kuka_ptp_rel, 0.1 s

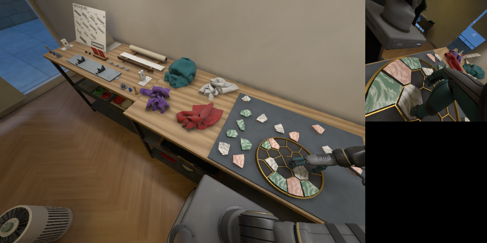R joints 66 46 47 87 -4 85 -120, 393 -154 61, -9 -1 -100, -21 98 1, 59, tips 13 3 104, 18 75 106, 4 76 105. Torso joints 475. Base. Camera 1 194 636, 49 29 -82, 51 -86 0

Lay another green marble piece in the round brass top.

PTP_REL {A1 -2.11, A2 -0.98, A3 0.43, A4 0.85, A5 1.95, A6 -3.74, A7 4.58}
GRIP(56.9)
SET_thumb({thumb_x 0.1, thumb_y 2.3, thumb_z 0.0})
